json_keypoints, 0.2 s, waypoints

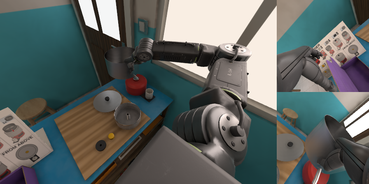R 491 -399 282, 7 -2 -100, 99 -10 7, 0, tips 15 34 102, 17 44 102, 4 42 104, -10 41 101, -22 43 91. L 451 345 364, 0 0 -100, -100 0 0, 81, tips 13 10 103, 18 -89 104, 3 -90 105, -11 -90 102, -24 -88 86. Base. Head -47 47. Camera 108 -59 665, 46 -50 -73, -73 -68 0
{"right": {"points": [483.4, -396.8, 401.6, 481.4, -398.1, 281.2, 501.3, -400.1, 282.6], "thumb": [14.8, 34.0, 102.4], "index": [17.4, 44.0, 102.4], "middle": [4.1, 41.6, 104.0], "ring": [-10.1, 41.2, 101.1], "little": [-22.1, 43.2, 91.4]}, "left": {"points": [451.4, 345.3, 484.0, 400.8, 345.2, 364.1, 501.4, 345.2, 363.8], "thumb": [12.6, 10.4, 103.3], "index": [17.7, -89.1, 104.2], "middle": [3.3, -89.6, 105.2], "ring": [-10.5, -90.1, 102.1], "little": [-23.7, -87.9, 85.7]}, "base": [0.0, 0.0, 0.000], "head": [-0.821, 0.820]}

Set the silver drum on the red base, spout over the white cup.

{"right": {"points": [469.4, -458.4, 401.6, 471.4, -461.6, 281.3, 491.2, -463.2, 283.3], "thumb": [17.1, 69.0, 78.4], "index": [16.2, 30.3, 95.2], "middle": [4.4, 31.8, 97.4], "ring": [-9.5, 40.1, 100.4], "little": [-22.6, 43.2, 90.8]}, "left": {"points": [450.8, 345.5, 483.9, 400.3, 345.5, 364.0, 500.9, 345.5, 363.9]}, "base": [0.1, 0.0, 0.000]}
